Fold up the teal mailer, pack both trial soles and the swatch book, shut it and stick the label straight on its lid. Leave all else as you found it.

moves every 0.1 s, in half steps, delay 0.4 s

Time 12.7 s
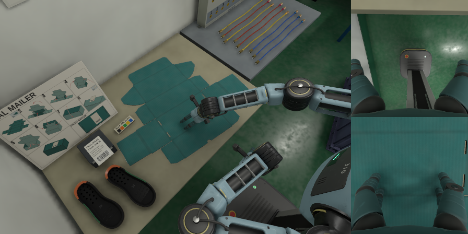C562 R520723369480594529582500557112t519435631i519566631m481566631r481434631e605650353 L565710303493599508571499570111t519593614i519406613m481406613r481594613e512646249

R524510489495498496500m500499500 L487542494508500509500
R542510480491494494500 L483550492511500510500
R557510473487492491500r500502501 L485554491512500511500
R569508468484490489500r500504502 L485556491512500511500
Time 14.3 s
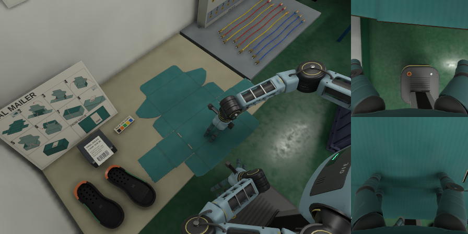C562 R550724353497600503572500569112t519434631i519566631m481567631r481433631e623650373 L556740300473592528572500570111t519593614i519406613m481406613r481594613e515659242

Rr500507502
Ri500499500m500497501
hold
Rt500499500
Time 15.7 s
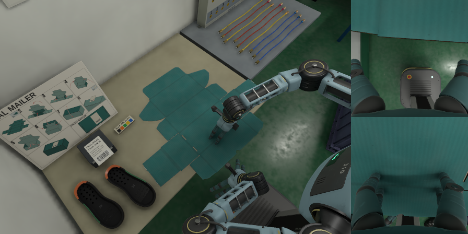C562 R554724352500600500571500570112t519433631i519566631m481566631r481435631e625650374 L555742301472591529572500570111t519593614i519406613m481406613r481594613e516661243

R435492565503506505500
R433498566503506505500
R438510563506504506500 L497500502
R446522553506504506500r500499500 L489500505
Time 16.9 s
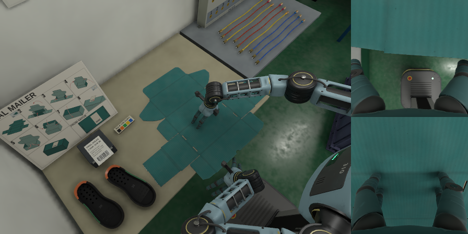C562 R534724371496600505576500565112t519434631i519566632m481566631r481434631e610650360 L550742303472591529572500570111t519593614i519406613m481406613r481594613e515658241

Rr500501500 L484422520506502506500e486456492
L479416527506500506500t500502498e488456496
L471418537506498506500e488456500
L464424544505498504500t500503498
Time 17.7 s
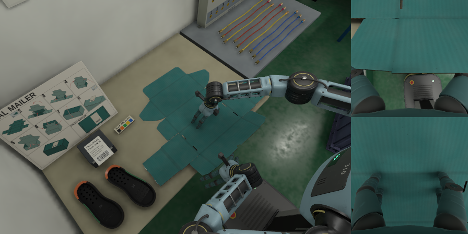C562 R534724371495600506576500565112t519434631i519566632m481567631r481433630e610650360 L544726308470589535576500565111t518593614i519406613m481406613r481594613e511649238

Rm500498501 L441476571499498498500t501499501
Rr500502502 L439490572
L442508570498496497500e504494543
Rr500503502 L448520564t503498502
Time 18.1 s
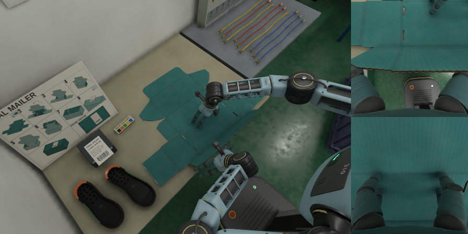C562 R534724371496600505576500565112t519434631i519566632m481567631r481433630e610651360 L535715318468587538577500564111t518596611i519406613m481406613r481594613e510642240

Rr500503501 L457524551
L469524537t503498502
Rr500503501 L482516521
L492510510500498500500t502497502
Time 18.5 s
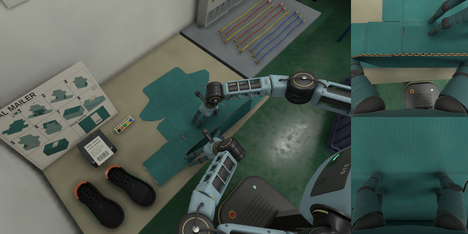C562 R534724371495600505576500565112t519434631i519566632m481566631r481433631e610651360 L527713328469588537577500564111t517596611i519406613m481406613r481594613e510641244

Rr500503501 L498504504
hold
hold
Rr500504501 L499502498t502499500
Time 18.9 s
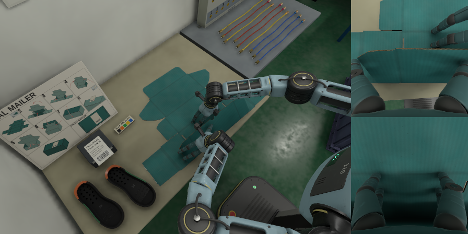C562 R534724371495600505576500565112t519434631i519566632m481566631r481433631e610651360 L521717335469588536576500564111t518596612i519405613m481406613r481594613e511642249

L507492488
L521480473t502500499
L542472447501496502500t502502498
Rm500498501 L565474423t501504496
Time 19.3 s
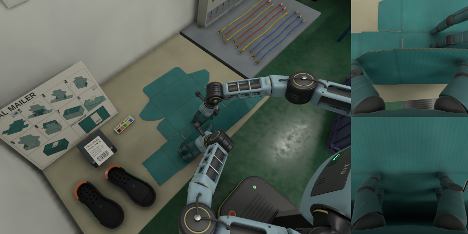C562 R534724371495600506576500565112t519434631i519566632m481566631r481433631e610651360 L521717336470588537577499564111t518593614i519405612m481406613r481594613e511642249

L580496406t500505495
Rr500504502 L584518404499498503500t500505495e499514465
L562524430t499506494
Rr500504502 L536514460t498505496
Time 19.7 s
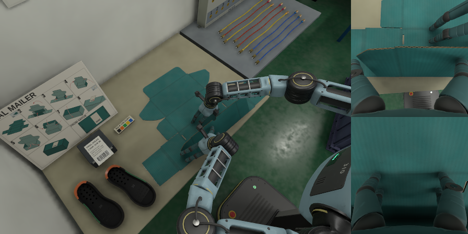C562 R534724371496600505576500565112t519434631i519566632m481566631r481433631e610651360 L525714331469587537576499565111t521591616i519405612m481406613r481594613e511641246

hold
L507502496499500498500t499503497
Rm500497501 L504500500
hold
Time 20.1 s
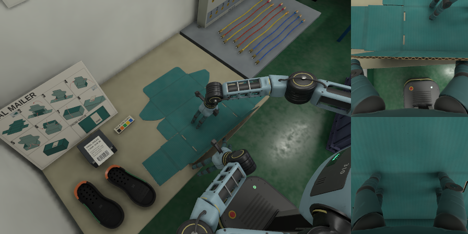C562 R534724371495600506576500565112t519434631i519566632m481566631r481434631e610651360 L536716317468587538576500565111t520591616i519405613m481406613r481594613e510643239

L486500485
Rr500505502 L456500461
L428500435
L413500420
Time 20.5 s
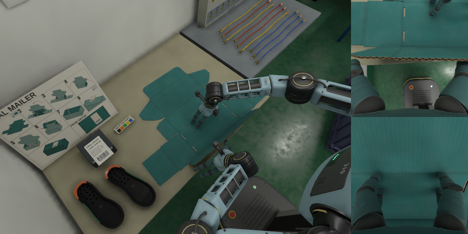C562 R534724371495600505576500565112t519434631i519566632m481566631r481434631e610650360 L537716316468587537576499565111t519591615i519405613m481406613r481594613e510643239

L409500416
Rm500497502 L409498416
L409498416
L409498416
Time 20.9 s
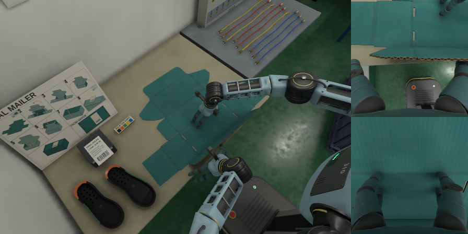C562 R534724371495600505576500565112t519434631i519566632m481566631r481434631e610650360 L528716307469587538576499565111t519591616i519405613m481406613r481594613e511641224

Rr500505501 L409500416
L409500416
R510508496 L425490431500494493500
R515508490500498500500m500496501 L453472459503484475500
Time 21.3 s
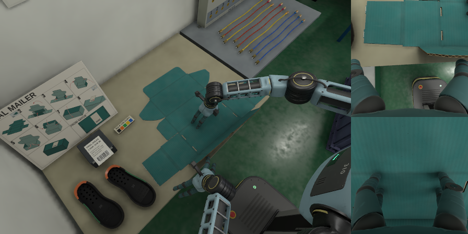C562 R534724371495600505576500565112t519434631i519566632m481567631r481434631e610650360 L512716293469587538576499565111t519591616i519405613m481406613r481594613e518638203

R525508479500496500500 L485456491505474459500
R536508467500494500500 L507454515507468451500
R546508454500492500500 L523460528509466447500
R554508447500492500500m500496501 L530470536508466445500
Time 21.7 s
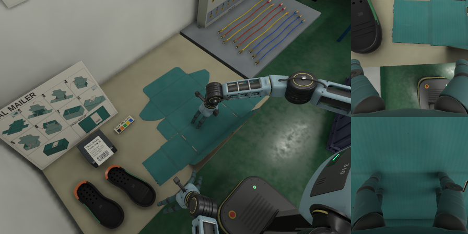C562 R534724371495600506576500565112t519434631i519566632m481567631r481434631e611650361 L499715281472588537574495567111t519591616i519405613m481406613r481594613e527636192

R556508443497492499500r500504502 L533478541508468445500
R554508444497492499500 L534486542508468445500
R549508450499494498500 L536492541508468445500
R541508460499494498500 L537496540508466445500
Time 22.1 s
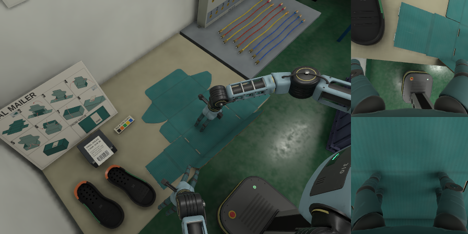C562 R539724365495600506574500568112t519434631i519566632m481566631r481434631e617650367 L501708285491592538555473579111t519591616i519405613m481406613r481594613e525635193

R529502472r500504502 L538502537508466445500
R520492483m500496502 L541508535508466445500
R521482489 L543516530509468447500
R531476490498500497500r500504502 L544522524509468447500e487506517
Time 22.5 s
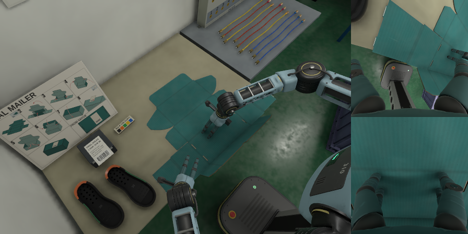C562 R547724358494600506571500570112t519434631i519566632m481566631r481434631e622650372 L507707292513590542528456585111t519591616i519405613m481406613r481594613e522636198

R547476484m500501500r500500501 L542528518509468447500e490508518
R561484480495502496500m500503499r500497499 L541534512508466445500e490510518
R570492477495502496500 L543542508507470451500
R574498479495502496500 L548552505506476461500
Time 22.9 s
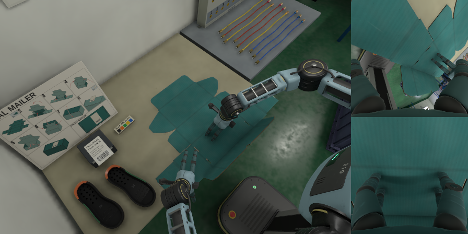C562 R550722355495600505570500571112t519434631i519566632m481563632r481437633e624649374 L514709297531580551496448585111t519591616i519405613m481406613r481594613e520637201

R571506478497502495500 L550556501504484473500
R565514480497502495500r500499499 L549554502503490486500
R551522484497502495500 L536540501
R532528491 L522522500
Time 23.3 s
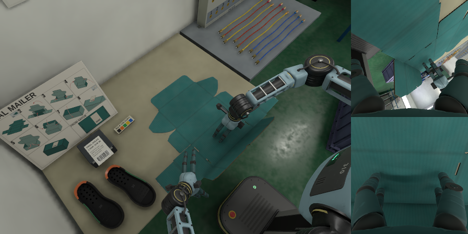C562 R559720352497600503571500570112t519434631i519566632m481565632r481435632e629648377 L520714299542569559469450581111t519591616i519405613m481406613r481594613e519638203

R517526496
R506518498502500503500
R505510497509500511500
R505510497518500517500
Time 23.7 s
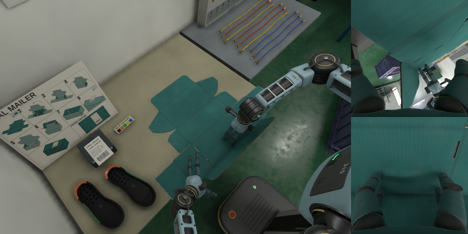C562 R569723349499600501572500570112t519434631i519566632m481565631r481434631e636649381 L528723300545564563460451578111t519591616i519405613m481406613r481594613e518642206

R507510496524500523500 L503500501
R507512496526500526500i500500499
R507512496527500528500
R505512497527500528500
